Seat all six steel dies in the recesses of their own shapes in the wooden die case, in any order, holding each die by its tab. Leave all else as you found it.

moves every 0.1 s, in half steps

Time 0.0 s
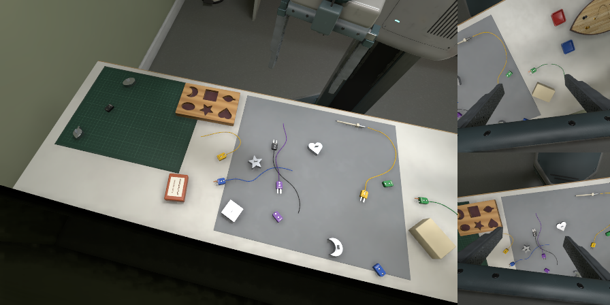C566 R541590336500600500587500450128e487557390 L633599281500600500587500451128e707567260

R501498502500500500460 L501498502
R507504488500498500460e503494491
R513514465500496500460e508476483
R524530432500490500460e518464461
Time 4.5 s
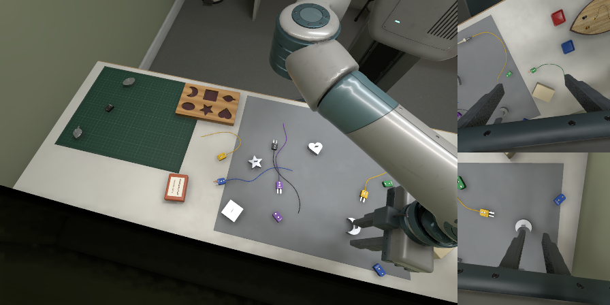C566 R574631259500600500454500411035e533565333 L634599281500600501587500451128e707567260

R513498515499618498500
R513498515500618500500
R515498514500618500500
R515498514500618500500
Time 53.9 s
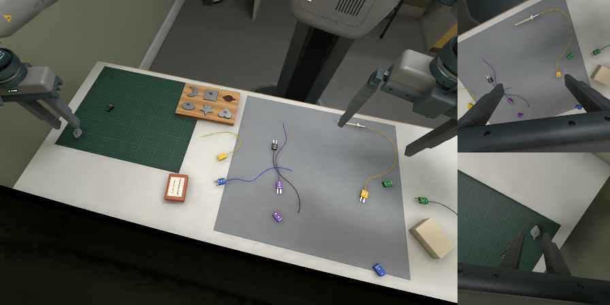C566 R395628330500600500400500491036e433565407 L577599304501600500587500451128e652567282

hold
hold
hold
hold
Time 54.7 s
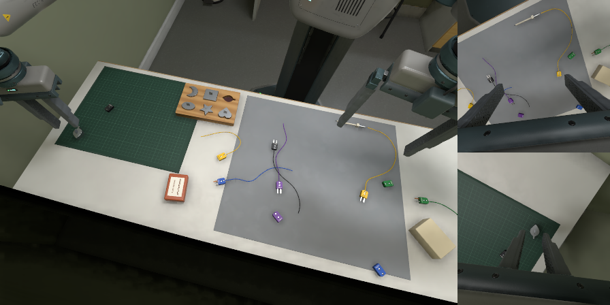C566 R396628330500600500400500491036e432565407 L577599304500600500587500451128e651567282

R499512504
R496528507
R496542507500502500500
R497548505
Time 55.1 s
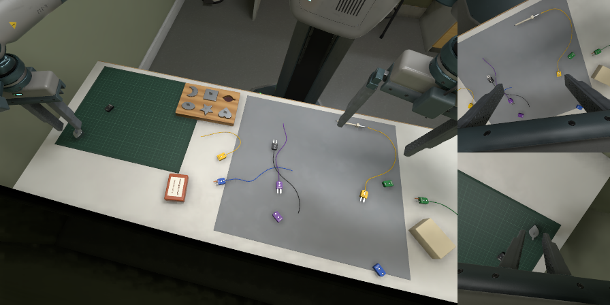C566 R395633331500600500400500491036e432567408 L577599304500600500587500451128e651567282

R501544504
R502536501
R502520501
R502510501
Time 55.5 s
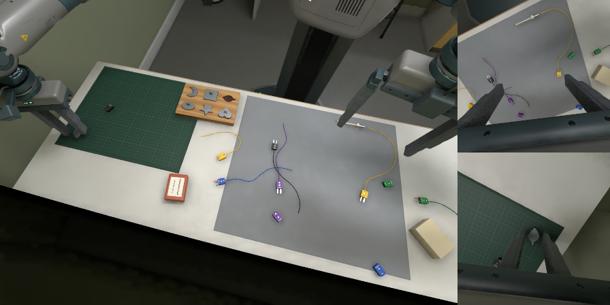C566 R395639331500600500400500492036e432570408 L577599303500600500587500451128e651567282

hold
R502498501498500501464
hold
hold
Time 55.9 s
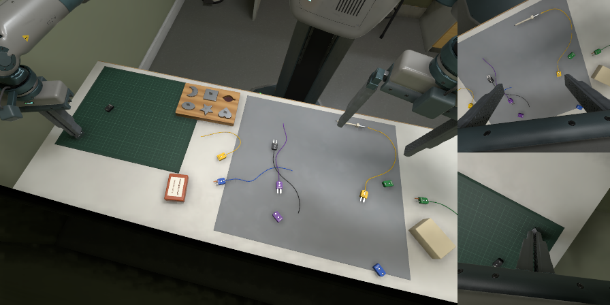C566 R395639331500600500400500492000e432571408 L577599303500600500587500451128e651567282

hold
R502494501
R502484501
R502468501
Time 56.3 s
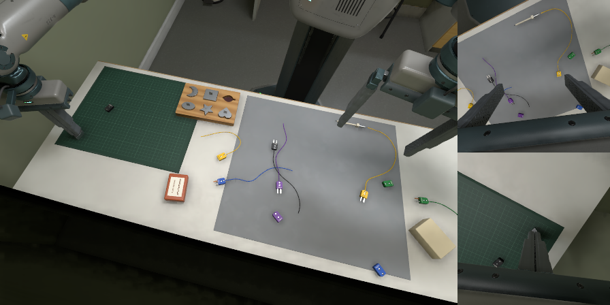C566 R395638331500600500400500492000e432570408 L577599303500600500587500451128e651567282

R502452501
R502444501
R502456501
hold
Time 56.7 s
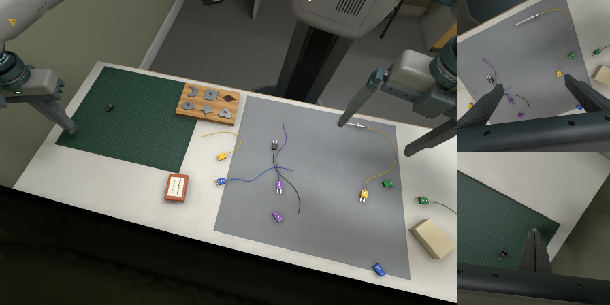C566 R395630331500600499400500492000e431567408 L577599304500600500587500451128e651567282

hold
R502496501
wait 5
R503496503
hold
hold
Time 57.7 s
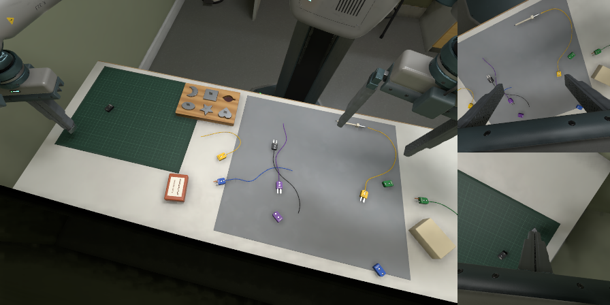C566 R395630331500600500400500492000e431566409 L577599303500600500587500451128e651567282

hold
R523482508500510500500
R548470515500524500500
R588468524500544500500
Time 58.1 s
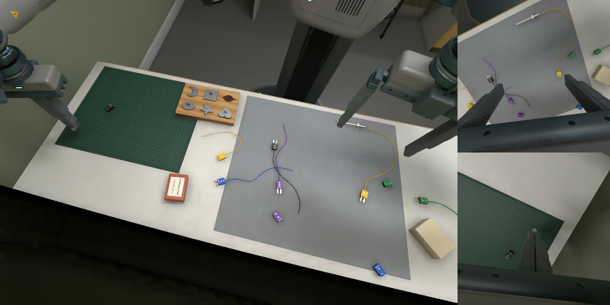C566 R399627332500600500400500500000e430566411 L577599303500600501587500451128e651567282

R622476533500562500500
R647488540502572499500
R657494545501576498500
R661498544501578498500
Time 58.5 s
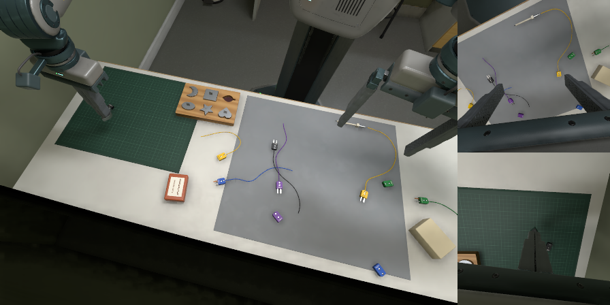C566 R420625337499600500406499534000e427566422 L577599304500600501587500451128e651567282

R662498546501580498500
R664498545501580498500
R662498546501580498500e499504504
R662500546499580498500e503502489
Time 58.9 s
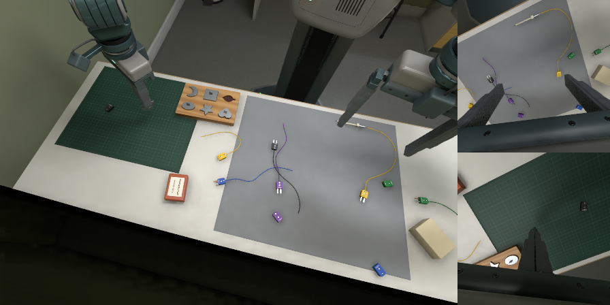C566 R450625346499600500436499577000e426568427 L577599303500600501587500451128e651567282

R663500544501580498500e504502478
R663500544501578498500
R661498544501578498500
R664498545501580498500
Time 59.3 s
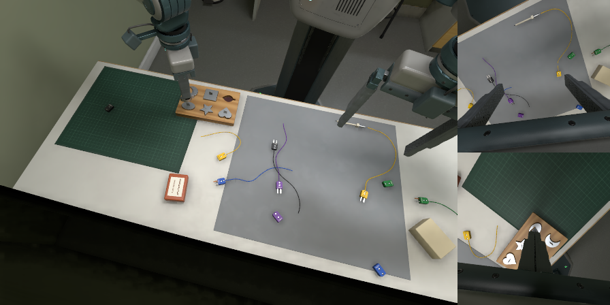C566 R476625353499600500476500597000e427568422 L577599303500600500587500451128e651567282

R661502544501578498500
R650512541501570498500
R629526535501556498500
R589540526501536498500
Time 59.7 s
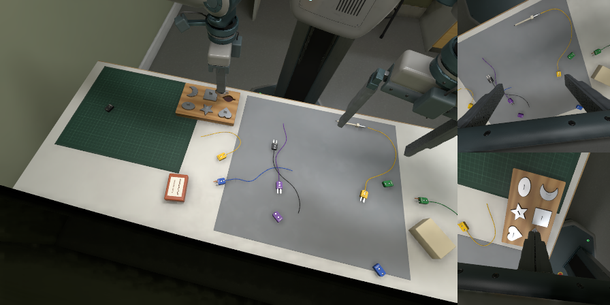C566 R500628359499600500515500599000e431570409 L577599303500600500587500451128e651567282

R550546514501520498500e512528471
R521536508
hold
hold
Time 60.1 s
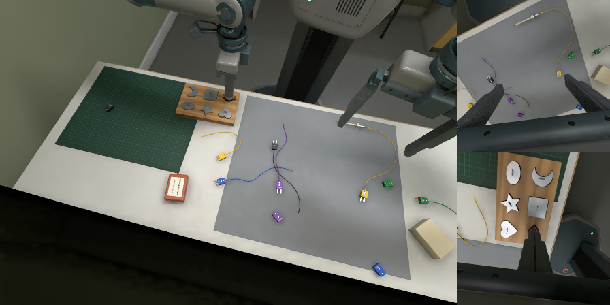C566 R504634361500600501520499598000e433574405 L577599303500600500587500451128e651567282

hold
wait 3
R498498501
R498500501
hold
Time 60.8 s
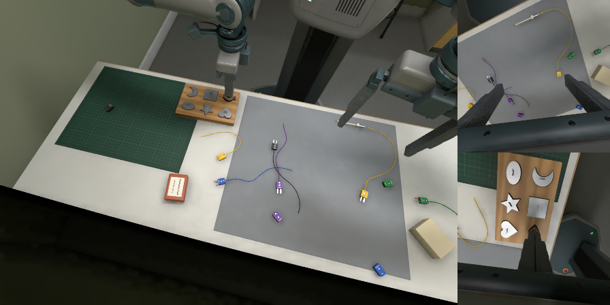C566 R504634361500600501520499598000e433574405 L577599303500600500587500451128e651567282

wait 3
R499498502
R497500503498500501500
R497502503
R499504502
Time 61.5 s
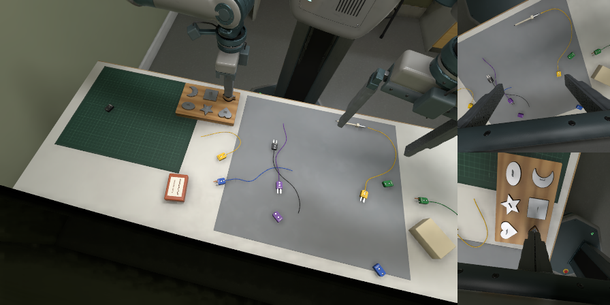C566 R503634361500600500520500598000e433574406 L577599303500600500587500451128e651567282

R501506502
R502508501
R502510501
R502512501
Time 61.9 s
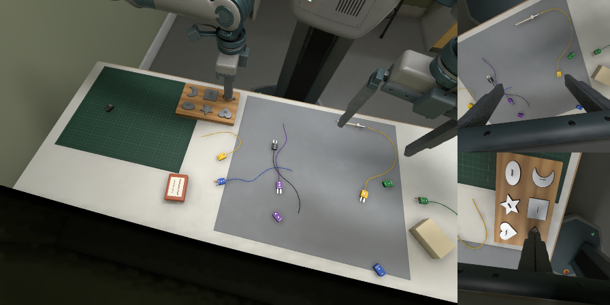C566 R503636361500600500520500598000e433575406 L577599303500600500587500451128e651567282

R501512502
R501508502
hold
hold
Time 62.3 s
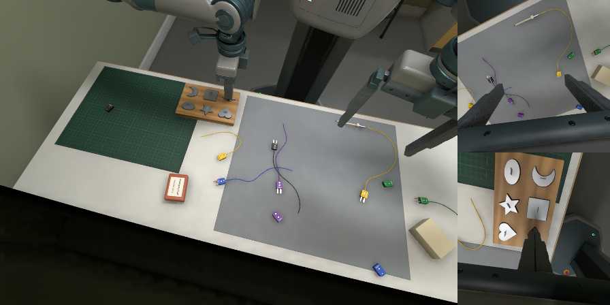C566 R504637361500600500520500598000e433576406 L577599303500600500587500451128e651567282

R501502502500500500536
hold
hold
hold
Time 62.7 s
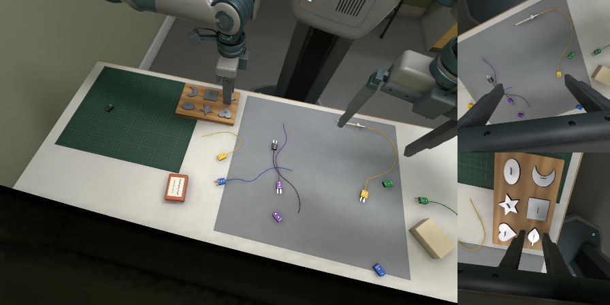C566 R504638361500600500520500598036e433576406 L577599303500600501587500451128e651567282

R501488502
R501462502
R501430502
R501396502
